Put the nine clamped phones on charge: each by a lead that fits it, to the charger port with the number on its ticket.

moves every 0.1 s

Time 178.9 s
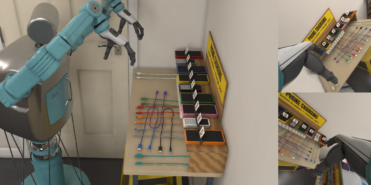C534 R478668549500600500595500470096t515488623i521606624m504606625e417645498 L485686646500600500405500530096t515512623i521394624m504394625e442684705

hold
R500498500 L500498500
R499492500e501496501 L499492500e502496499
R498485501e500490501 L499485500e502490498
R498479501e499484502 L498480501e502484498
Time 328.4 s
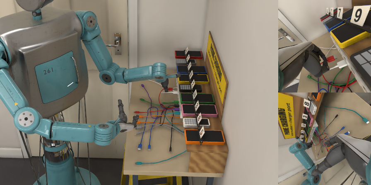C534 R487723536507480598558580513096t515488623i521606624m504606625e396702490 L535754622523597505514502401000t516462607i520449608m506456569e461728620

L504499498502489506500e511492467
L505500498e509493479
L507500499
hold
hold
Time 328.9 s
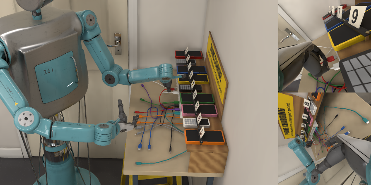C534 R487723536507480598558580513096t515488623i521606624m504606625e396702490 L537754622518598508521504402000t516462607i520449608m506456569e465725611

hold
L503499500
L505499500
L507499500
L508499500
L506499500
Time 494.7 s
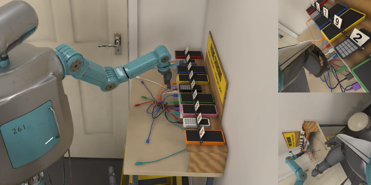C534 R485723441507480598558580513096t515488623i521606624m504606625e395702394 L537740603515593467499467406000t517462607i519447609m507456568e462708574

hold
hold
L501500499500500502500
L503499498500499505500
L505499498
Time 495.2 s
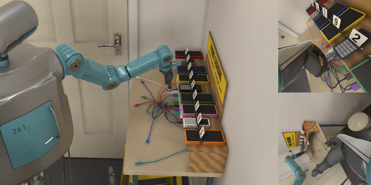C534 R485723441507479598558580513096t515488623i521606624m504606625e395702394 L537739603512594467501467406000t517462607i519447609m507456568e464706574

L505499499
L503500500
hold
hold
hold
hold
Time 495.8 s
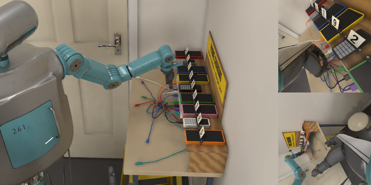C534 R485723441507479598558580513096t515488623i521606624m504606625e395702394 L538739603511594467501467406000t517462607i519447609m507456568e465705574

L503500499t501495497i501505496
L505500499t501494497i501506496m500500498
L507499499i501507496m500500497
L508499499t502492496i501508495
L507500499t502491495i501509494m500499497
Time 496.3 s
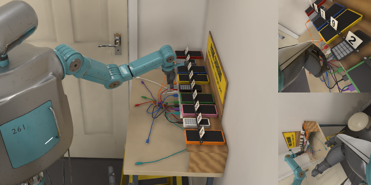C534 R485723441507479598558580513096t515488623i521606624m504606625e395702394 L540739603511594467502467406000t517462607i519447609m507456565e467704574

L508500500t502490495i502510494
L510500500t502489494i501511493
L511498499t502488493i500512492
L510499499
L506500499
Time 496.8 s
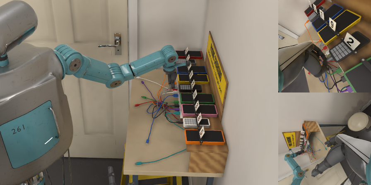C534 R484723441507479598558580513096t515488623i521606624m504606625e395702394 L541739603511594467502467406000t516461607i519447609m507455563e469703574

L504500499
L502500499
hold
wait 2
Lt503490494i502510493
Lt502497497i500502496m500501504
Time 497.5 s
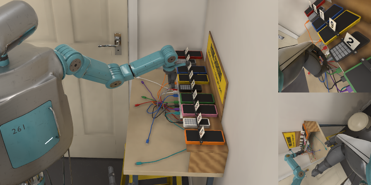C534 R485723441507479598558580513096t515488623i521606624m504606625e395702394 L541739603511594468502467406000t516461607i519447609m507455563e468703574

Lt501504499i499494498m500501508
L502500500t502508501i499491499m500501506
Lt501509502i499490500
Lt501508501i499494500m500500502
Lt500502500i500498500
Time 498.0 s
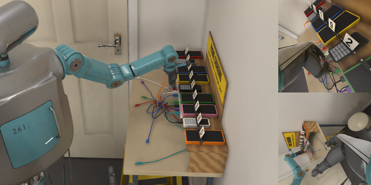C534 R485723441507480598558580513096t515488623i521606624m504606625e395702394 L542739602511594467501467406008t518469607i518437607m507456570e468703574

Lm500500504
L497497500501500498500
L492491500503500494500
L485488502506501491500
L480488504511504491500e465517506
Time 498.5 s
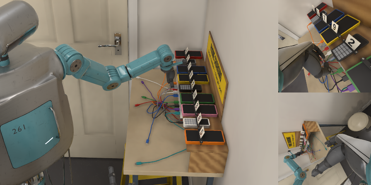C534 R485723441507479598558580513096t515488623i521606624m504606625e395702394 L539736603518594472498472404008t517470607i518437608m507456574e462707574

L477490505514507492500
L476492505515507492500
L479492504513506493500
L483494503511505494500
L490496502507504496500
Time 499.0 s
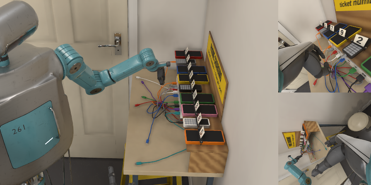C534 R485723441507479598558580513096t515488623i521606624m504606625e395702394 L528732606529595493485497401008t517470607i518437608m507456574e443714575

hold
L499500501
hold
hold
L497505492500507501500
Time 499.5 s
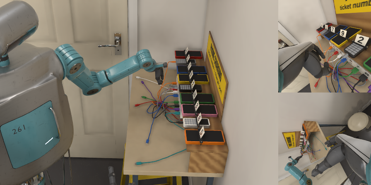C534 R485723441507479598558580513096t515488623i521606624m504606625e395702394 L527731606531595495484500401008t517470607i518437608m507456574e441715575

L493510483501515501500t500497498i500502499
L488514474501522501500t500499499i500501500
L485517468501527502500t500498499i500502500e464500501
L483520464501531503500t501496499i501503499m500500497e462496503
L483522462501533502500t500500501i500500501m499500501e464494504
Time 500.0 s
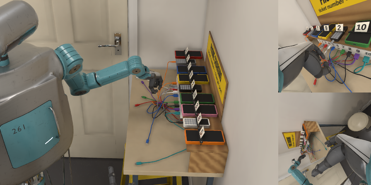C534 R485723441507480598558580513096t515488623i521606624m504606625e395702394 L521739592523596486445501416005t518467606i518439607m507456573e426715575

L484522461501533502500t500501501
L486522460502534502500i499498501m500500502
L489521460502534502500
L492522460502534501500
L495522460502534501500
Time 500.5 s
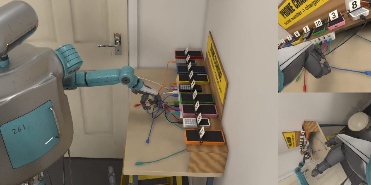C534 R485723441507479598558580513096t515488623i521606624m504606625e395702394 L514750571509598480407501463006t518468607i518438608m506456574e414710579

L496521460502533501500
L496519464502531500500
L496518469501527500500
L497514475501520501500
L498509483501514501500
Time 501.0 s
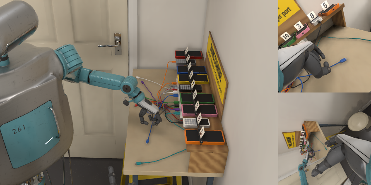C534 R485723441507480598558580513096t515488623i521606624m504606625e395702394 L511760553498598482401500514006t518468607i518438608m507456574e420705585

L499504491500508500500
hold
hold
hold
hold
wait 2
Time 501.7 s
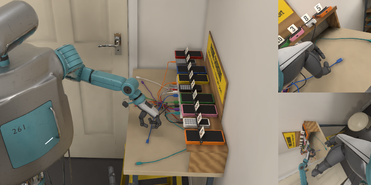C534 R485723441507479598558580513096t515488623i521606624m504606625e395702394 L511761551496598483402500520006t518468607i518438608m507456574e421704586

L499508495
L498516490
L497522487
L497524487
L498524492
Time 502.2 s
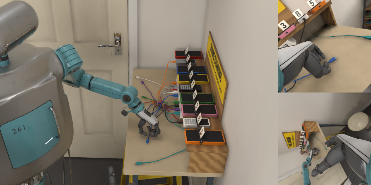C534 R485723441507480598558580513096t515488623i521606624m504606625e395702394 L510771545496598482402500520006t518468607i518438608m507456574e421709582

L499519497
L499511499
hold
L500502500
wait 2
Lt500495500i501505500
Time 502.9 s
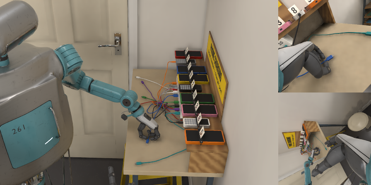C534 R485723441507479598558580513096t515488623i521606624m504606625e395702394 L510775545497598483402500520006t518468606i518438608m507456574e421711580

hold
hold
Li500505500
hold
Li500504501
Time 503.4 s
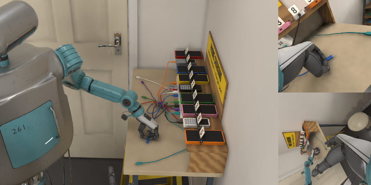C534 R485723441507479598558580513096t515488623i521606624m504606625e395702394 L510775545497598483402500520000t518463606i519445607m507456574e421711580

Lt500498500i501504500
hold
Lt500500499i500502499
Lt500497498i500504498m500500498
Lm500500497
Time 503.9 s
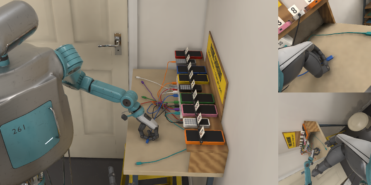C534 R485723441507479598558580513096t515488623i521606624m504606625e395702394 L510775545497598483402500520000t518463605i519448607m507456573e421711580

Lm500500497
Lm500500497
Lm500500497
hold
L499500500
L499493499
L499486496500499500500m500500501
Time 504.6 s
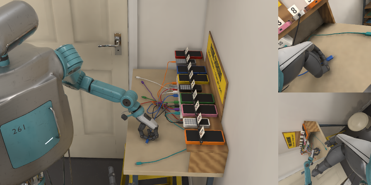C534 R485723441507479598558580513096t515488623i521606624m504606625e395702394 L510774545496598483402500520000t518463606i519448607m507456569e421711580

L500483487500497500500i501504498
L499485479499496501500t501496499m500500499
L500488473499495500500t501495498i501505497m500500498
L500491471499495500500t501494497m500500497
L499493471499495500500i501506497m500500497
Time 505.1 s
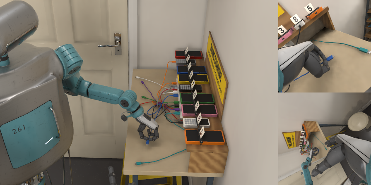C534 R485723441507479598558580513096t515488623i521606624m504606625e395702394 L510767534498598481401500513000t518463606i519448608m507456568e420716574

L499493472498495500500i501505497
L500494477498495500500
L500496482499496501500t501493497i501506497
L500498490m500499499
Lt501492496i501507496
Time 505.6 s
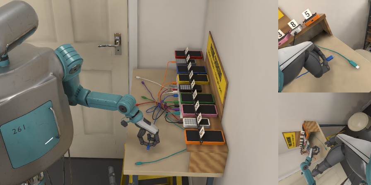C534 R485723441507479598558580513096t515488623i521606624m504606625e395702394 L510764523498598479400500506000t518462606i519448608m507456565e421722565

Li502508495m500499498
hold
hold
L501495491499498500500m500500499
L503490480499496500500
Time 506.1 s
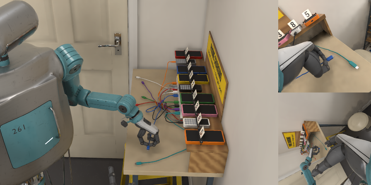C534 R485723441507480598558580513096t515488623i521606624m504606625e395702394 L510763522499598478400500505000t517462606i519448608m507455563e421723564

L505485470499494500500e511511479
L506483466498492500500e517510482
L507479471498485500500t501490495i502509495e517511478
L509476479498478499500t501489494i502510494e518510476
L509476489497472499500t502487493i503512492e519507480
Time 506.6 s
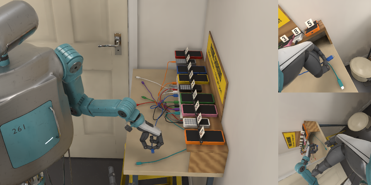C534 R485723441507480598558580513096t515488623i521606624m504606625e395702394 L514753507505597476402500482000t517462606i519448608m507455563e429728553

L509477498497469499500t502485492i503513491e522505483
L510478503498468499500t502485491e523506478
L510480504498467499500t502484491i503514490e526504475
L510484504499467500500t502484490i503515489e527502474
L511488505500467500500e525501469
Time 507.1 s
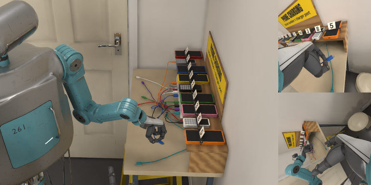C534 R485723441507480598558580513096t515488623i521606624m504606625e395702394 L520742508521596479429500430000t517462607i519448608m507455563e441731541

L512492506500467499500t502483489i503516488e522501464
L513494506500467499500e521499463
L515496505500468500500t503482488i504517487e520496459
L518499504500469500500e516493452
L517503502500475500500e513491456
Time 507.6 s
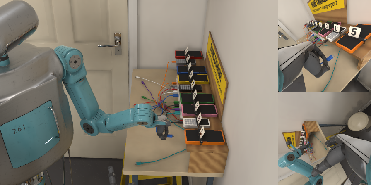C534 R485723441507480598558580513096t515488623i521606624m504606625e395702394 L528739512530595494481500402000t517462606i519448608m507455563e452729520

L515504500500482500500t503483489i504516488e512491470
L510503500501491500500t502485491i503514490
L504502500501497500500t502488494i503511493m500500501
Lt501491495i502509494m500501502
Li502508495
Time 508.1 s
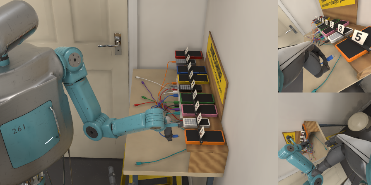C534 R485723441507480598558580513096t515488623i521606624m504606625e395702394 L532741512530595500498500400000t517462607i519448608m507455564e456727512

hold
Lm500499499
hold
hold
L503498500498498505500e507495488
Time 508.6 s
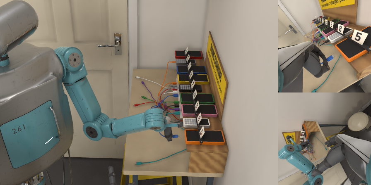C534 R485723441507479598558580513096t515488623i521606624m504606625e395702394 L532741512531595499498500400000t517462607i519448608m507455564e456727512

L507497500497497511500e514487473
L509497499496496515500e518481465
L508498499496497515500t501490495i502510494m500500499e519479468
L507499499497498509500t502488493i503511492e515484481
L507499499499499503500t501489494i502510493e509492493
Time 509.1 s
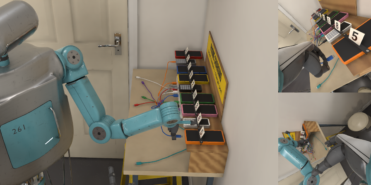C534 R485723441507479598558580513096t515488623i521606624m504606625e395702394 L535740512510599494503494400000t517462607i519448608m507455563e464718499

L505499500t501491495i502509494
hold
hold
hold
L500500500499501498500
